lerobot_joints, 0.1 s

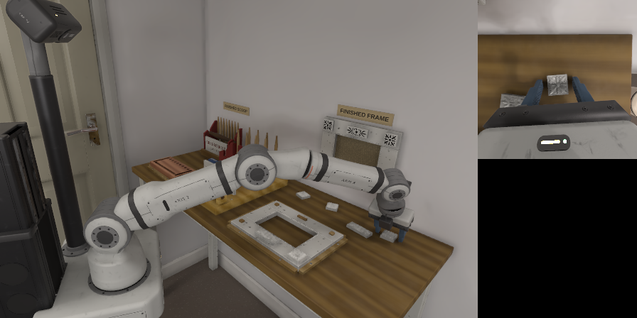R joints 12 61 43 21 58 -51, 863 -108 17, 38 23 -90, 51 -86 0, 58. Torso joints 364. Base. Camera 184 -736 564, 26 89 -36, 96 -28 2
{"j1.pos": 12.4, "j2.pos": 61.2, "j3.pos": 43.2, "j4.pos": 20.9, "j5.pos": 57.9, "j6.pos": -51.5, "grip.pos": 53, "t1.pos": 363.8, "forward.pos": 0.0, "left.pos": 0.0, "turn_left.pos": 0.0}

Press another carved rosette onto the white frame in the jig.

{"j1.pos": 12.4, "j2.pos": 61.3, "j3.pos": 43.1, "j4.pos": 20.9, "j5.pos": 57.9, "j6.pos": -51.5, "grip.pos": 17, "t1.pos": 363.7, "forward.pos": 0.2, "left.pos": 0.0, "turn_left.pos": 0.0}
